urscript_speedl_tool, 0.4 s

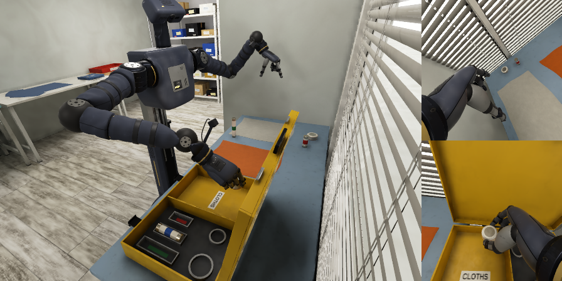R 53 460 549, 33 88 33, 71 0 -70, 23, tips 14 20 124, 14 71 126, 7 45 63, -10 43 56, -22 42 50. L 329 276 1234, 0 100 0, -84 0 54, 72, tips 15 12 123, 15 -106 124, 6 -44 75, -10 -40 66, -21 -39 60. Base. Camera 622, -3 48 88, 100 7 0

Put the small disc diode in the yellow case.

speedl(in_tool([-0.226, 0.046, -0.016, -0.17, 0.05, 0.31]), a=5) # right
rq_move(235) # right
set_thumb([0.000, 0.000, 0.000]) # right
set_index([0.000, 0.000, 0.000]) # right
set_middle([0.000, 0.000, 0.000]) # right
set_ring([0.000, 0.000, 0.000]) # right
set_little([0.000, 0.000, 0.000]) # right
speedl(in_tool([0.000, 0.000, 0.000, 0.00, 0.00, 0.00]), a=5) # left
rq_move(65) # left
set_thumb([0.000, 0.000, 0.000]) # left
set_index([0.000, 0.000, 0.000]) # left
set_middle([0.000, 0.000, 0.000]) # left
set_ring([0.000, 0.000, 0.000]) # left
set_little([0.000, 0.000, 0.000]) # left
set_base([0.000, 0.000, 0.000])
